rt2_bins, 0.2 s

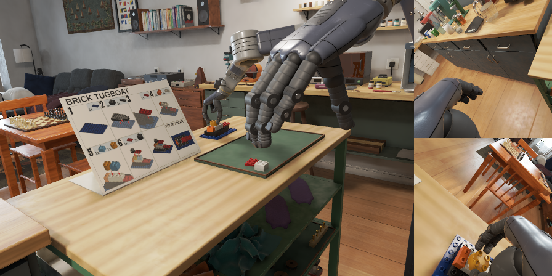R 373 -693 69, 0 0 -100, 65 -76 0, 29, tips 14 23 124, 24 66 125, 6 70 125, -10 43 56, -22 42 51. L 536 283 296, 0 0 -100, -100 0 0, 96, tips 15 12 123, 21 -106 124, 4 -106 125, -13 -107 122, -28 -104 102. Base. Camera 731 606 396, -23 -93 -29, -96 26 -6

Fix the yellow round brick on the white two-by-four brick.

0 119 130 145 128 128 130 126 128 121 128 128 137 128 128 135 128 128 127 132 128 126 130 128 128 128 128 128 128 0 128 128 128 128 128 128 128 128 128 128 128 128 128 128 128 128 128 128
